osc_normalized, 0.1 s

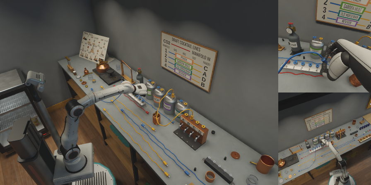R 678 396 975, 2 43 -90, 97 20 11, 3, tips 23 48 154, 27 80 157, 9 64 89, -14 62 79, -32 59 72. Base. Camera 446 -939 2029, 13 78 -61, 98 -21 -6

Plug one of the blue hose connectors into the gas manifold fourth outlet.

[0.045, -0.022, -0.076, 0.099, 0.043, -0.035, 1.00, 0.000, 0.000, 0.000, 0.000, 0.000, 0.000, 0.000, 0.000, 0.000, 0.000, 0.000, 0.000, 0.000, 0.000, 0.000, 0.000, 0.000, 0.000]
